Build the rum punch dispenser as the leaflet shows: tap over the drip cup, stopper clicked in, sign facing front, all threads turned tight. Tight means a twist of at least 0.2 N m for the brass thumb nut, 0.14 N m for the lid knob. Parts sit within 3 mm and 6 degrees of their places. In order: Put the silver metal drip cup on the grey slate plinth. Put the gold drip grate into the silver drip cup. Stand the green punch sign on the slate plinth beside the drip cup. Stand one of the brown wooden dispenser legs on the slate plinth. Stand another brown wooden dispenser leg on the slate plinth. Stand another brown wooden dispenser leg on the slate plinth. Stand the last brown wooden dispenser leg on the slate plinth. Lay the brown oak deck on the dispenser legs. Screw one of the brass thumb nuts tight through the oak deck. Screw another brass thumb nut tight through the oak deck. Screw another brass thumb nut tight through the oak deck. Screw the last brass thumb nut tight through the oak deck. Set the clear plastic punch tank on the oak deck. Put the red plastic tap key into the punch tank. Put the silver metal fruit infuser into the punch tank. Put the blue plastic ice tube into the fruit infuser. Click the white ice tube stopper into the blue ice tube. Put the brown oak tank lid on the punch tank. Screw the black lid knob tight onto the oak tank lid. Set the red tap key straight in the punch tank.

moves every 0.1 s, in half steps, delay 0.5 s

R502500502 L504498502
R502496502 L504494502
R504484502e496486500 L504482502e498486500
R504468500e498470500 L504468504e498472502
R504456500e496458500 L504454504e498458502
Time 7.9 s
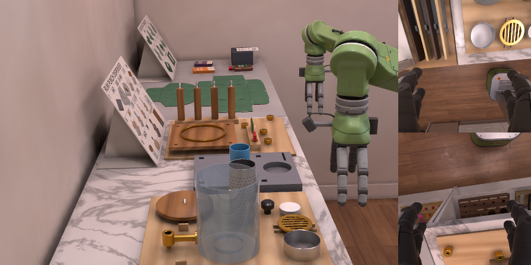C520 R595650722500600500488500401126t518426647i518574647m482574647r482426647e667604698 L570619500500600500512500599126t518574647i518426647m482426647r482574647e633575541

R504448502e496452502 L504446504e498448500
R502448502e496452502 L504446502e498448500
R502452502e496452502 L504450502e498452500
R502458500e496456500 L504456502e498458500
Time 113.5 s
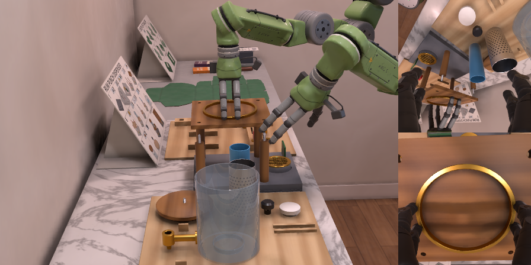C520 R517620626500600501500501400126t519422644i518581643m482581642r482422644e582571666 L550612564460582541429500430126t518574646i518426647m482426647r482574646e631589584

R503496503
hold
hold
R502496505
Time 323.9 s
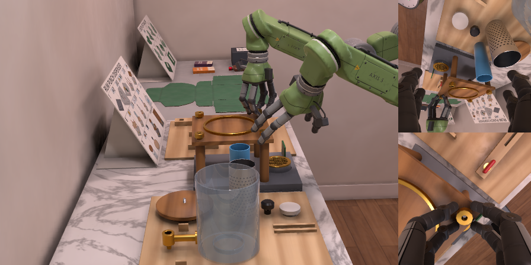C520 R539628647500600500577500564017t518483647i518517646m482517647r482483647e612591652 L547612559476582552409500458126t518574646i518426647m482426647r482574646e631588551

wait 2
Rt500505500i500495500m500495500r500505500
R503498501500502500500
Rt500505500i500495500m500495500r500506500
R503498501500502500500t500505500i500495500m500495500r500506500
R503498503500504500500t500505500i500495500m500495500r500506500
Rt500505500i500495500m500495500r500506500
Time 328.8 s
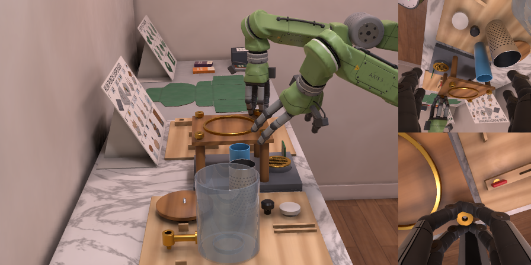C520 R539629647500600500534500594000t519493648i518501644m482508648r482501644e616572653 L547612559476582552409500458126t518574646i518426647m482426647r482574646e631588551

Rt499521488i500479487m500471482r500521487
R503494501500498500500t499518490i500482490m500474485r500518490
R503494501500494500500t499508494i500494496m500487492r500504496
R503496503500482500500t500494499i500510502m500502498r500489502e498510501 Le497498499
R505496502501462502500t500490500i500515503m500509499r500483503
R504494500501436502500i500515503r500484503
R504498500500406500500t500493500i500513502m500509501r500486502
R503502501500388500500t500498500i500505501m500503501r500495501
R501500502500384500500i500501500m500501500r500499500
R503500501500384500500
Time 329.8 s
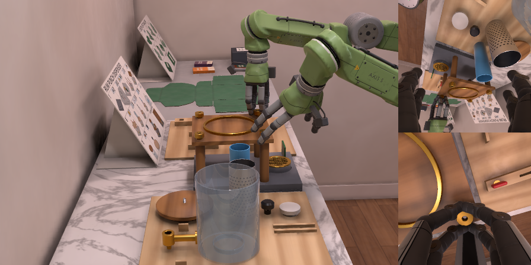C520 R539629647500600500524500597000t519492646i518504644m482507646r482497644e616574653 L547612559476582552409500458126t518574646i518426647m482426647r482574646e631588551

R503500501500382500500
R504500500500382500500i500499500r500501500
R503498501500384500500
R503498501501384502500
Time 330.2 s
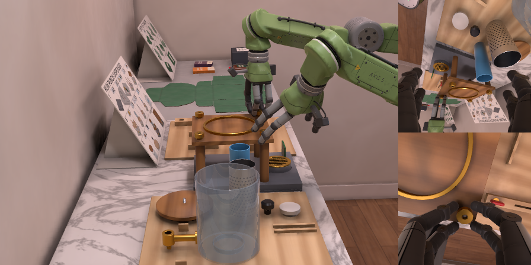C520 R539628647499600500455500589019t519483647i518518647m482517647r482482647e616577653 L548611559476582552409500458126t518574646i518426647m482426647r482574646e631588551

R503498503501382502500
R504498500500382500500
R503498501500382500500
R503498501500382500500
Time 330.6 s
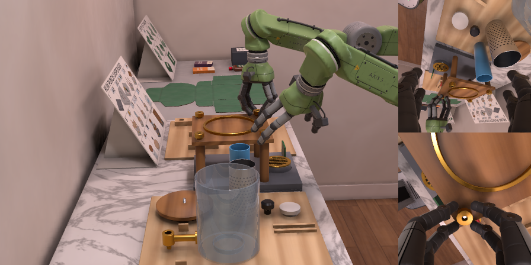C520 R539628646500600500403500523017t519483647i518517647m482516647r482483647e615581653 L547612559476582552409500458126t518574646i518426647m482426647r482574646e631588551

R503500503503382501500
R503498501501384502500
R503498501500384500500
R503498501500384500500
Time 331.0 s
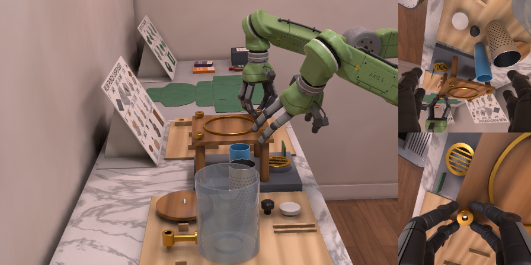C520 R539628646499600500420499441017t519483647i518517647m482517647r482484647e614584653 L547612559476582552409500458126t518574646i518426647m482426647r482574646e631588551

R503500501500382500500
R503498501501382502500e497502499
R503498501501384502500
R504498500501384502500e500494500 Le497502499
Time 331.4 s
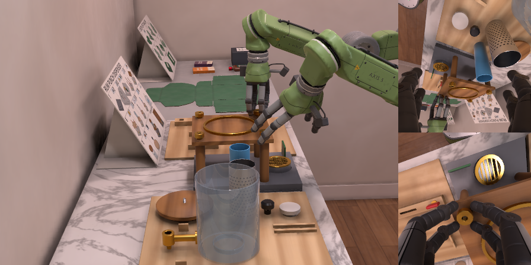C520 R539628647499600500494500400017t519483647i518517647m482517647r482484647e613587653 L547612559476582552409500458126t518574646i518426647m482426647r482574646e631588551

R504498500500382500500
R504498500500382500500
R503500501501382502500
R503498501501394502500
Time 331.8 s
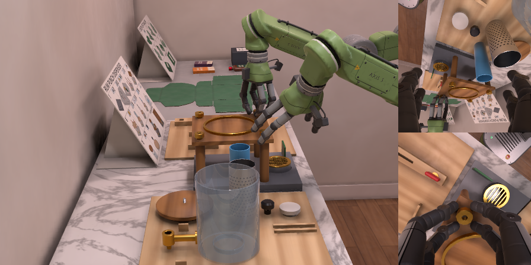C520 R539628647499600500572500431017t519483647i518517647m482517647r482484647e613589653 L547611559476582552409500458126t518574646i518426647m482426647r482574646e631587551

R503498501500414500500
R503498503500444500500
R503498503501474502500
hold
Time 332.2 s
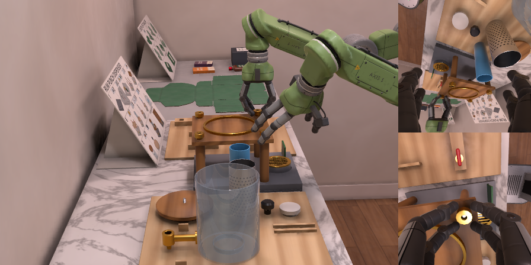C520 R539628646500600500599500511017t519483647i518517647m482517647r482484647e612590653 L548612559476582552409500458126t518574646i518426647m482426647r482574646e631588551

hold
hold
hold
hold
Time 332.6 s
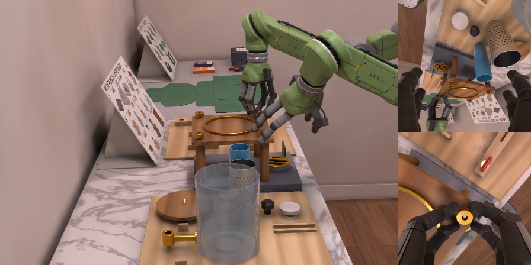C520 R539628647500600500579500561017t519483647i518517647m482517647r482484647e612591653 L547612559476582552409500458126t518574646i518426647m482426647r482574646e631588551

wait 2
R503500501500502500500t500506500i500495500m500495500r500505500
hold
R504498500500502500500t500506500i500495500m500495500r500505500
R504498500500502500500t500506500i500495500m500495500r500505500
R503498501500502500500t500506500i500495500m500495500r500505500
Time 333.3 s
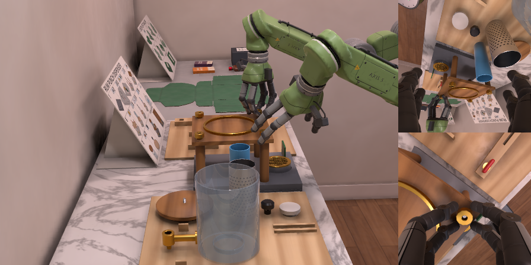C520 R539628647499600500578501562017t519483647i518517647m482517647r482484647e612591652 L547612559476582552409500458126t518574646i518426647m482426647r482574646e631588551

R503498503500504500500t500505500i500495500m500495500r500505500
R503498503500508500500i500494500m500495500r500505500
R504498500500514500500t500506497i500492497m500493497r500507497
R504498500500530500500t500514493i500481490m500482491r500518491
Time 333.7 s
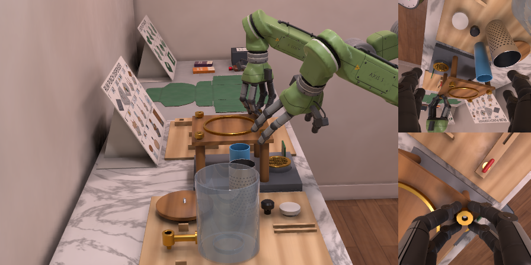C520 R539628646499600500579500561004t519491647i518511647m482511647r482489647e612591652 L547612559476582552409500458126t518574646i518426647m482426647r482574646e631588551

R503498501500552500500t500520488i500473483m500473484r500526484
R503498501498580501500t500521488i500472482m500472483r500527483
R503498501498602501500i500472483r500526484
R503498501500614500500t499522488i500471482m500471482r500527483
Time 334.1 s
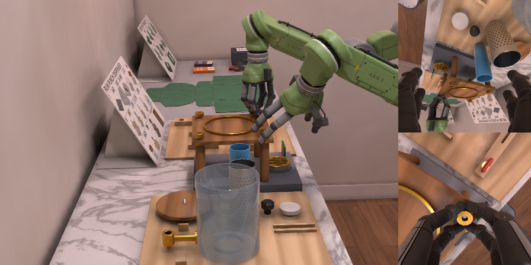C520 R539628647500600500582500557000t519494648i518508648m482508647r482493647e612591652 L547612559476582552409500458126t518574646i518426647m482426647r482574646e631588551

R503498501500616500500t499524486i500468479m500468479r500530480
R503496501500616500500t499526483i500465475m500465475r500533476
R503496501498616501500t499525483i500465474m500465474r500533476
R503496501498618501500
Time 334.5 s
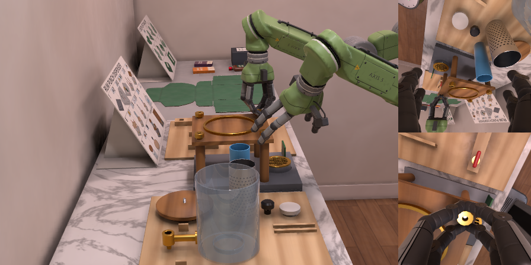C520 R539629647499600500599501514000t519496646i518506646m482506646r482496645e613589653 L547612559476582552409500458126t518574646i518426647m482426647r482574646e631588551

R503496501500618500500i500465475
R503496501499616498500
R502496499498616501500
R503496501498616501500
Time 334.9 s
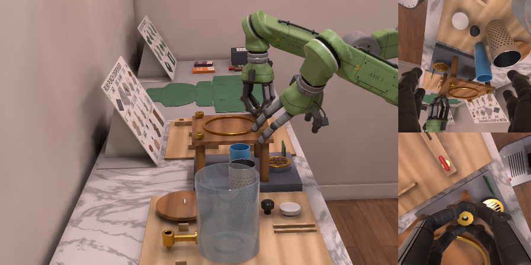C520 R539629647500600500575501434000t519497646i518504645m482505646r482498644e614585653 L547612559476582552409500458126t518574646i518426647m482426647r482574646e631588551

R503496501500616500500t499526483r500532477
R503496501500616500500
R503496501500616500500e500486500
R503496501498616501500
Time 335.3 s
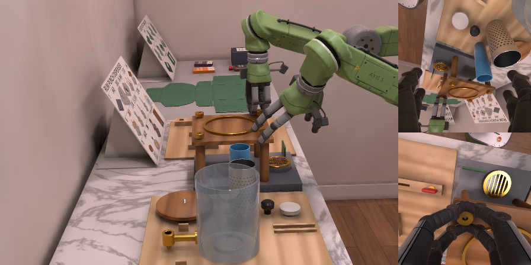C520 R539629647500600500498500400000t519497646i518504645m482505646r482498644e615580653 L547611559476582552409500458126t518574646i518426647m482426647r482574646e631588551

R503496501498618501500t499522487i500472482m500470481r500525484
R503498501500618500500t499519489i500475485m500472483r500522486e498488501
R503498501500614500500e496504500 Le497500499
R503498503500596500500
